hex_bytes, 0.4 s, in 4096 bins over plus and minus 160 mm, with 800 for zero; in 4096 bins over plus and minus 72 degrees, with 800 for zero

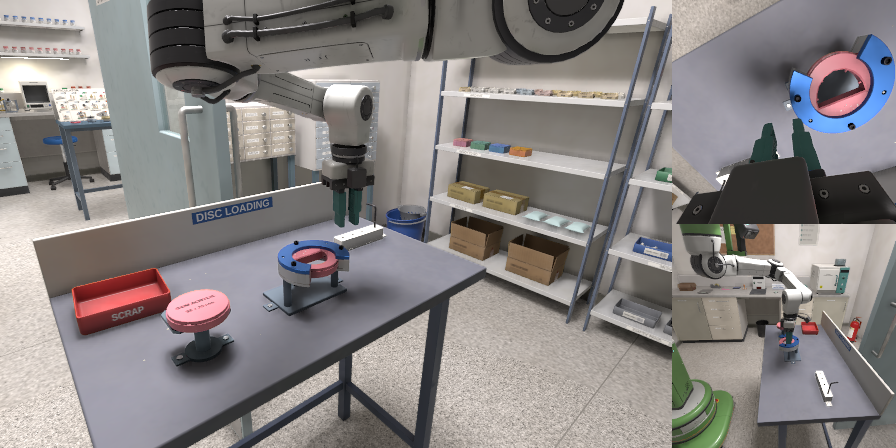R 27 282 757, 0 100 1, -89 0 -45, 22. Base. Camera 441, 1 36 93, 100 -2 0

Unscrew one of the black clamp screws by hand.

9068E698880380890BC3A800800800
